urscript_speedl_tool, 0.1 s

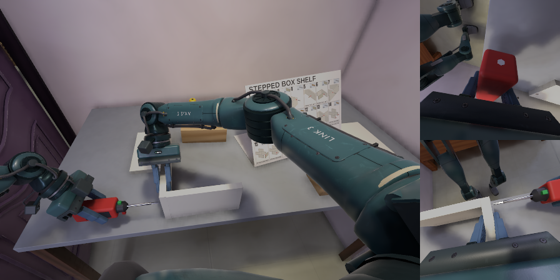R -131 474 326, 8 83 -55, -99 0 -14, 18. L -288 504 268, 54 84 -3, -12 11 99, 42. Base. Head -22 42. Camera 578, 0 67 74, 100 0 0

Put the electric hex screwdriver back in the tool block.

speedl(in_tool([0.000, 0.000, 0.000, 0.00, 0.00, 0.00]), a=5) # right
rq_move(255) # right
speedl(in_tool([0.022, -0.002, -0.014, 0.00, 0.00, 0.00]), a=5) # left
rq_move(181) # left
set_base([0.000, 0.000, 0.00])
set_head([0.00, 0.00])
